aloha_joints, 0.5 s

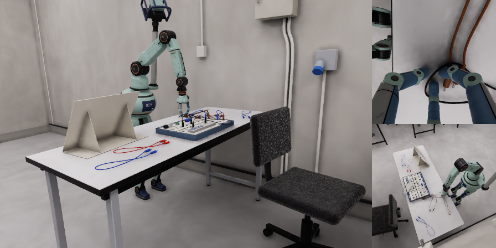R joints -7 40 120 -4 13 27, 384 50 767, -1 0 -100, 96 -29 -1, 19, tips 0 -17 147, 15 9 147, -15 8 147. Torso joints 277. Base. Camera 1717 -1517 1174, -62 75 -23, 77 63 -3
[-0.118, 0.694, 2.093, -0.068, 0.227, 0.479, 0.13, 0.000, -0.017, 0.147, 0.015, 0.009, 0.147, -0.015, 0.008, 0.147, 0.277, 0.000, 0.000, 0.000]

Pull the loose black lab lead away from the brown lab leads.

[-0.118, 0.694, 2.093, -0.068, 0.227, 0.479, 0.00, 0.000, -0.006, 0.146, 0.006, 0.003, 0.146, -0.005, 0.003, 0.146, 0.277, 0.000, 0.000, 0.000]
